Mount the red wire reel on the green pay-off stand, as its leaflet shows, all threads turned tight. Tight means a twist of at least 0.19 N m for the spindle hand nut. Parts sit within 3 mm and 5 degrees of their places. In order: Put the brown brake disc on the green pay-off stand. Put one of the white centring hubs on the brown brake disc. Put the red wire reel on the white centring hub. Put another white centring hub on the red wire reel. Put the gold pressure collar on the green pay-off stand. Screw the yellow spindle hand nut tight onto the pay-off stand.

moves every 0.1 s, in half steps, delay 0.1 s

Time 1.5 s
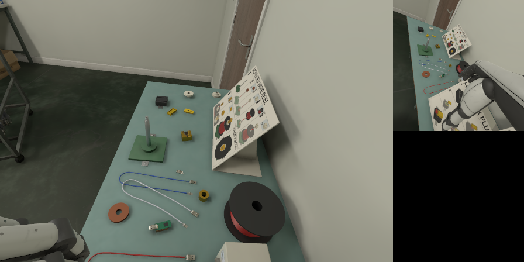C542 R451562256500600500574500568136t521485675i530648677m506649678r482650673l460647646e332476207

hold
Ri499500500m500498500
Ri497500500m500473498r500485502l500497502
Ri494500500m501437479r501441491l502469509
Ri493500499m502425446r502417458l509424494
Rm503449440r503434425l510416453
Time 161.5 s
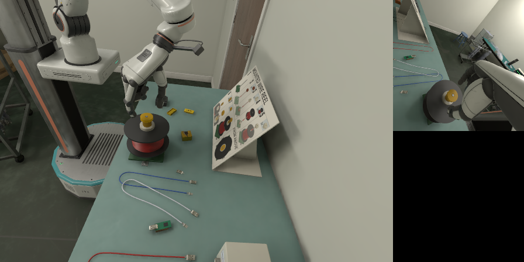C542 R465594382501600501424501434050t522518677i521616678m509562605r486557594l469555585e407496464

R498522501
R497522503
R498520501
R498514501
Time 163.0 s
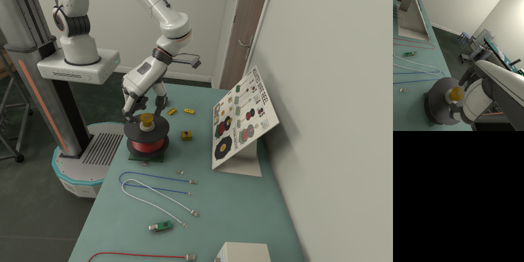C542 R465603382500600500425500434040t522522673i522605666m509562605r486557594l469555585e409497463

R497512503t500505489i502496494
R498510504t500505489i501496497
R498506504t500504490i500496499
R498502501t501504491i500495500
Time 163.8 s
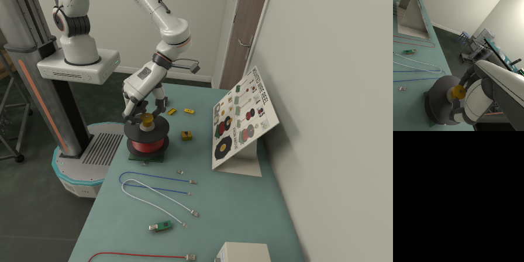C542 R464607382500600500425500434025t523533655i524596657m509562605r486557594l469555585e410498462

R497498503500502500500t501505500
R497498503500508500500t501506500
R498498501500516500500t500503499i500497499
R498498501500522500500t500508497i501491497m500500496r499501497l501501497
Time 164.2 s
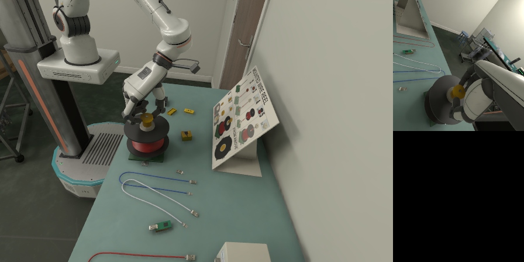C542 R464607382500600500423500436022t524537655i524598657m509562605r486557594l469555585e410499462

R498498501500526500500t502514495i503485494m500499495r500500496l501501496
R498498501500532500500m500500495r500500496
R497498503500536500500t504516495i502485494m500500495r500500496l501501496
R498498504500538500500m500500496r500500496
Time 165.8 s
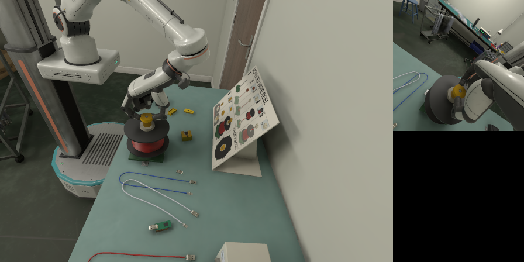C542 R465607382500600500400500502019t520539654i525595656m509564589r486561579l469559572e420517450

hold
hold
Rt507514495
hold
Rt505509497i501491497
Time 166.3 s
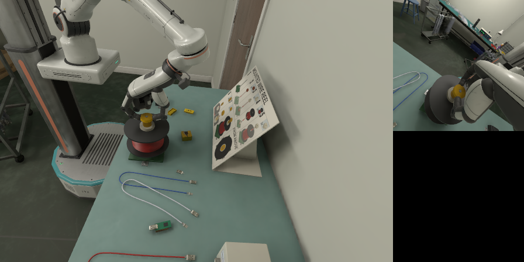C542 R465607382500600500400500499019t522539654i525595656m509564589r486561579l469559572e420516450

Rt501502499i500498499
Rt500499500i500501500
Rt500499500i500501500
Rt500498500i500501500
R498498501t500498501i500502500
Rt499493505i498506505m500499504r500499502l500499502
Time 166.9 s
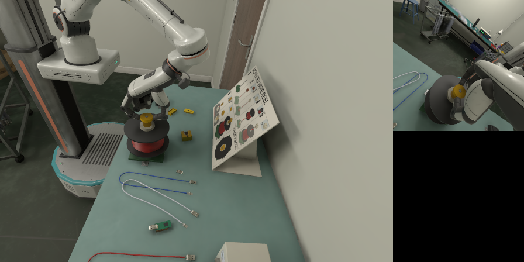C542 R465607382500600500400500499022t521537654i524597656m509564589r486561579l469559572e420516450

Rt497494506i497508508m500499508r500495505l502496504
Rt498496504m500499508r500497508l501499506
Rt499498502i499502502m500500509r500499505l501499504
Rt500499502m500499508r500500503l500501505
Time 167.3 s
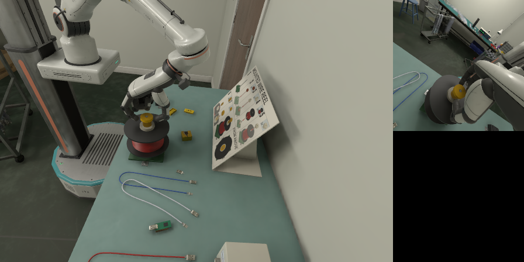C542 R465607382500600500400500500033t519530660i522606663m509563596r486557585l469557576e420517450

Rm500499506r500500503
R497494503t503499501m500500503l500500504
R497488503r500500503
R498478501t502499500m500500501r500500503
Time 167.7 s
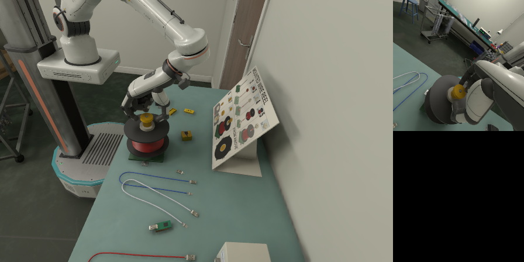C542 R465607382500600500400500500033t520529662i522605663m509562604r486557589l469557582e420516450

R498458501r500500503l501499501
R493440504r500500503l501499501
R476430506l501499501
R454432508
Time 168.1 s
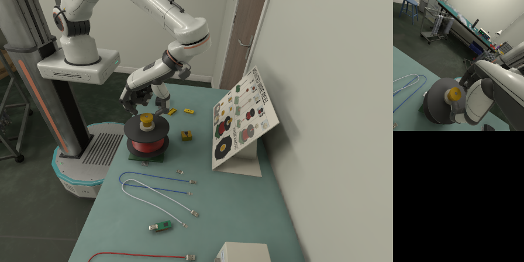C542 R464599382500600500400500500034t522528662i522605663m509562605r486557593l469556584e419514451

R432436507
R417444506
R412452506
R418462503
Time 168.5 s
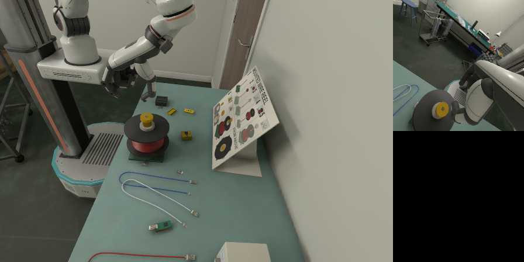C542 R451585383501600499400501500034t522528662i522605663m509562605r486557594l470556584e408501456

R439476500
R459488499
hold
R493498501
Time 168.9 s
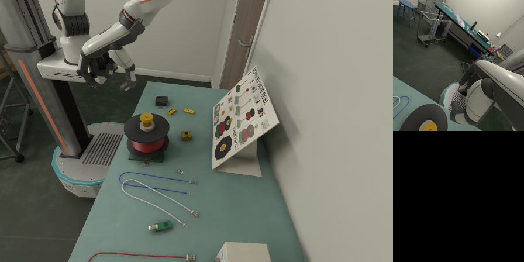C542 R438579383501600500400501499034t522528662i522605663m509562605r486557594l470556584e399493460

hold
hold
hold
hold
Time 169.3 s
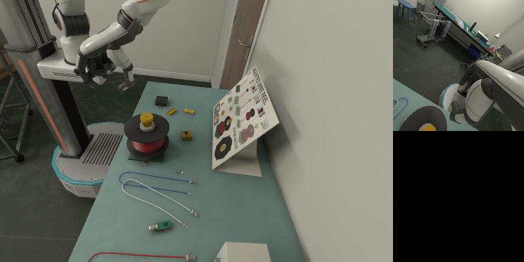C542 R437579383500600500400500500034t522528662i522605663m509562605r486557594l470556584e399493460

hold
hold
hold
hold
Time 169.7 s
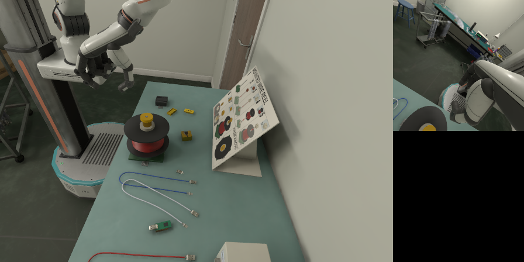C542 R437579383500600500400500500034t522528662i522605663m509562605r486557594l470556584e399493460

hold
hold
hold
hold
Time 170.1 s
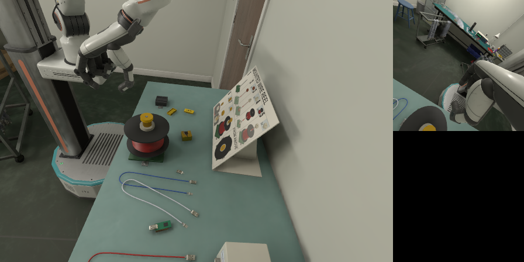C542 R437579383500600500400500500034t522528662i522605663m509562605r486557594l470556584e399493460

done
